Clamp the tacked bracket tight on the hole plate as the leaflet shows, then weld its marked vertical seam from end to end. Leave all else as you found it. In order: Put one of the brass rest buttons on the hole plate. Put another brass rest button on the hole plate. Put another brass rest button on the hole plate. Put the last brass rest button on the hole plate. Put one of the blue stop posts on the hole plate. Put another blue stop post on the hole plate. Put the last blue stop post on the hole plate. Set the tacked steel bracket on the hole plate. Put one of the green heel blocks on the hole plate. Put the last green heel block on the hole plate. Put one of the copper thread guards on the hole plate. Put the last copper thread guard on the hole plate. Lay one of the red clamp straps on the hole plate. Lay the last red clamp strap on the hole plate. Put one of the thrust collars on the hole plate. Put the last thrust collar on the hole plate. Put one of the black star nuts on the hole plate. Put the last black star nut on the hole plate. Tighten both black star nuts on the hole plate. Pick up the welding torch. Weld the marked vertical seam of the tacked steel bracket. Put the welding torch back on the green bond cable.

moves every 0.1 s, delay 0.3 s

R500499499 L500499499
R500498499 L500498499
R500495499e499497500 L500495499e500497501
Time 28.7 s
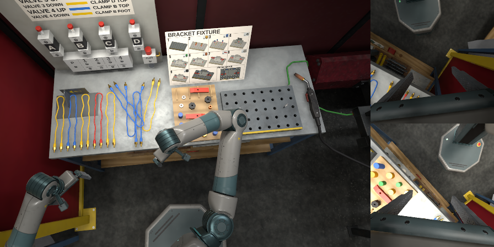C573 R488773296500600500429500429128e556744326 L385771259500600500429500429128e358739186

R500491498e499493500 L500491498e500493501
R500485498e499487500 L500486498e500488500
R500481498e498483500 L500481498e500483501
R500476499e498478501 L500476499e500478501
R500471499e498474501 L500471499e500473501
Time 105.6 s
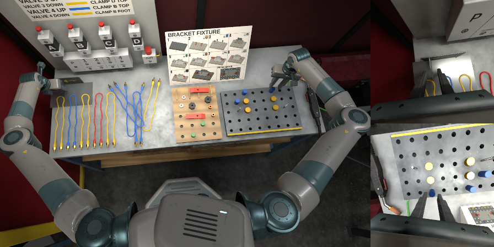C573 R622782386500600500401500517033e644693305 L339797389498595531600500509034e365702292

L501500499500501500466
R500499499
hold
L501499499500500500500
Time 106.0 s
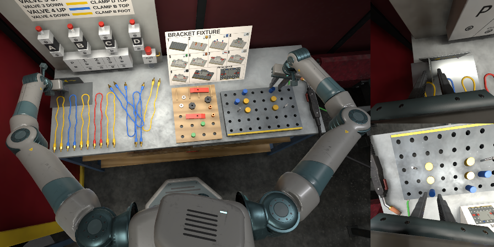C573 R622782386500600500401500517033e644693306 L339799390497595531600500509032e367704293

hold
hold
R500486499500498500500 L501497500
R498473498500495500503 L500496502
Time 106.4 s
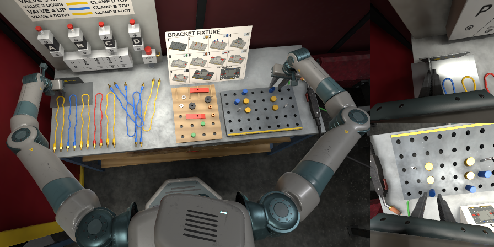C573 R622782386500600500401500517033e644693306 L339799390497595531600500509003e367704293

R494459495500493500500 L500495506501500500500
R487453491500492500500 L500494510
R478456486500491501500 L499493513503500500500
R469463480500491501500 L499490515505499501500
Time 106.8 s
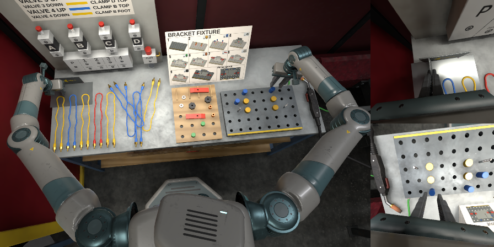C573 R622776385500600500401501513036e645690305 L339799390497595531600500508003e368704294

R459475473500490500500e503489498 L499487514510499501500
R449484467500490500500e501492500 L499484512514499501500
R443492462499489500503e498496503 L499479506518500501500
R439495461499489501504e496499505 L500477502520500501500
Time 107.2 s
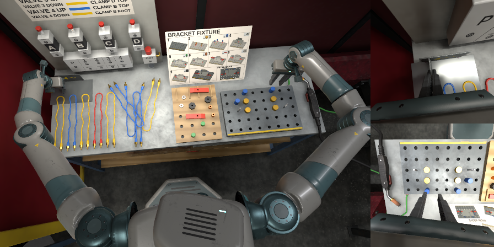C573 R613764381500600501400500503036e648685302 L339798395497594534600501509003e371705297

R438498461499488501500 L501477499522500501500
R438499461499488501500 L503477498522500501500
R438500460499488501500 L503478498523501501500
R438500460499488501503 L503478498523501501500e481498470
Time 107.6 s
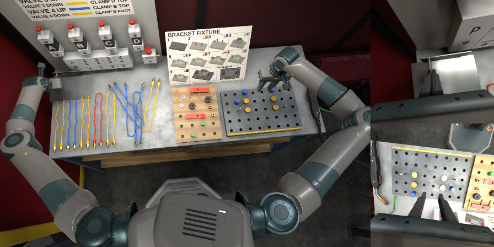C573 R597762371501600501400501493040e648684302 L338794397494587549600501509003e363703289

R438500460500488501500 L503480499523501501500e485503473
R439500461500488500500 L504479498520501500500e488509474
R440500461500488500500e472504527 L507475496e490505479
R441499463499488501500 L508469495505501499500e491493486
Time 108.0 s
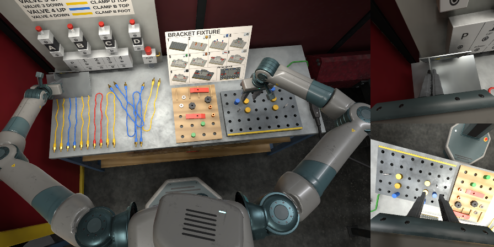C573 R577762359500600500402500480043e645685306 L337789398492572569600502509003e354702276

R446499465499490501500 L512466490494500498500e492478495
R453500468499491501503 L518467485486500497500e494471502
R461500473500492501500 L523470479480500496500e496470507
R468499478500493501500 L529473476478500496500
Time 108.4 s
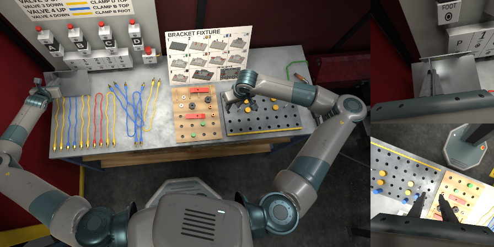C573 R556762347500600500406501466043e635687316 L339782397493564576600501509003e350701268

R477499483 L534477470479499496500
R484499488500497500500 L541481467482498497500
R491499492 L549486462486496497500
L556490458490494497500
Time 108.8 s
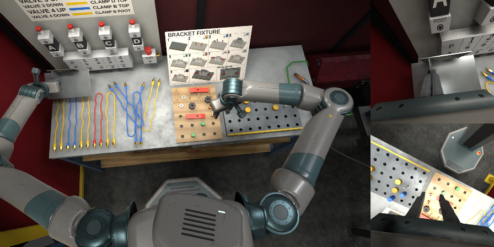C573 R545762340500600500408500460046e629687321 L344775392494578562600501509003e349693269

L560494456493493497500
L563497455495492497500
L563499455495492497500
L564500455495492497500e501501502
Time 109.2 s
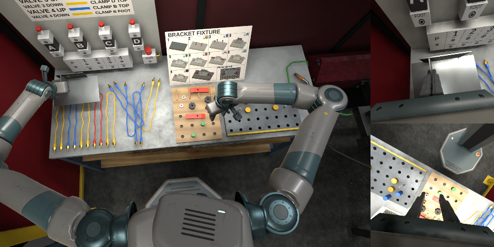C573 R541762338500600500409501458046e625688323 L359772380493587549599500514003e347688268

L564499455495492497500e503500507
L564499455495492497500
L564499455495492497500
L564499454494493497500
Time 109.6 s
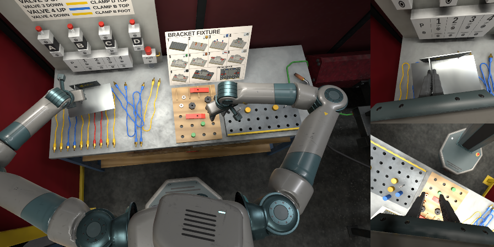C573 R541762338500600500409500458046e625688323 L378772367490590543597500523003e346688265

L563499455494493497500
L561499456495493497500
L557499459495493498500e515508527
L551499463496494498500e515507526
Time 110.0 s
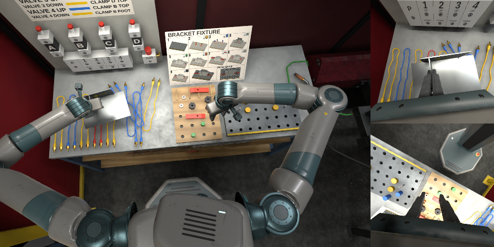C573 R541762338500600500409500458046e625688323 L397773354488592537595500531003e348689268

L543499469496495498500
L535499474497496498500
L527498480498497498500
L519497485
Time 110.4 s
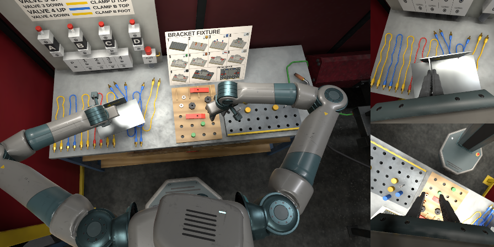C573 R542762338500600500409500458046e625688323 L414773342487594531592500539003e352692275

hold
hold
hold
L502496498
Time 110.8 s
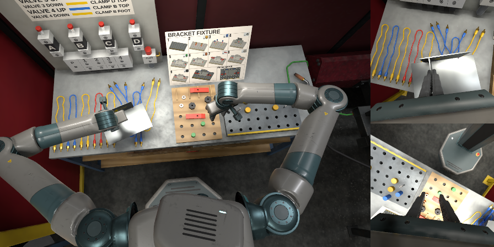C573 R542762338500600500409500458046e625688323 L422774336487595528591500542003e355694281

hold
hold
hold
hold
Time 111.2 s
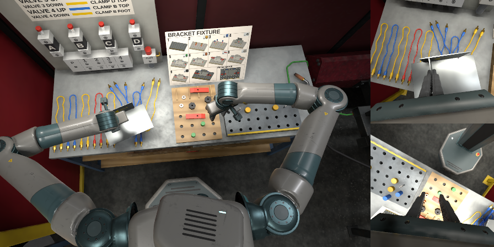C573 R542762338500600500409500458046e625688323 L422774335487595528591500542003e355695281

B501496498
B502488495
B504479492
B505471489
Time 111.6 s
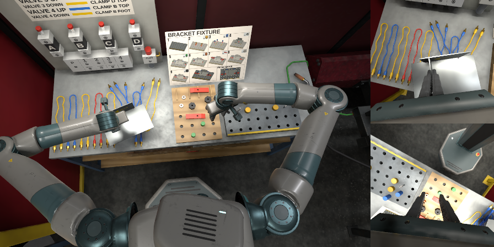C573 R542762338500600500409500458046e625688323 L422774335487595528591500542003e356695281

B507463486
B508456484
B509450481
B509444478
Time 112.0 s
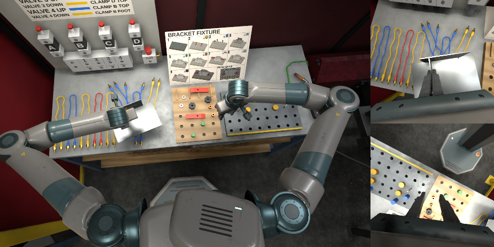C573 R554762339501600500408501461046e635688323 L435774340488595529592500539003e365695287

B510439476
B511434475
B511431474
B511429473
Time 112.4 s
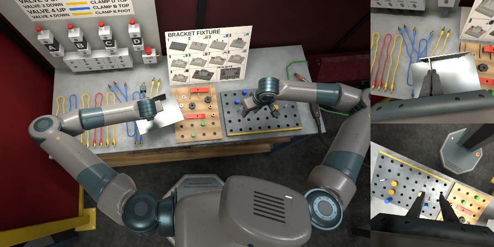C573 R583762342501600500406501466046e661688321 L464774349489595529594500534003e389695300

B512429472
B512429473
B512430473
B511431474
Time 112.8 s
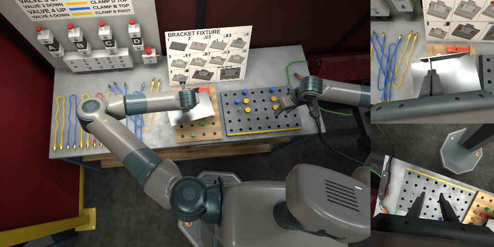C573 R622762342500600500404500473046e697688315 L504774359491595530596500526003e425695315

L501496498 B511435475
B510439477
B509444478
B508450481
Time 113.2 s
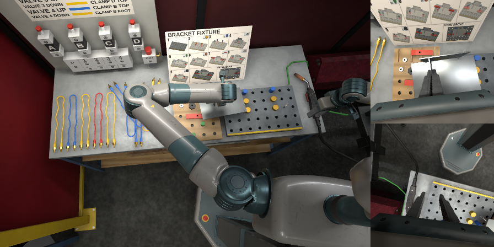C573 R661762340500600500402500481046e734688307 L545774366494595530598500519003e462695328

B508457483
B507465486
B505473489
B503481493
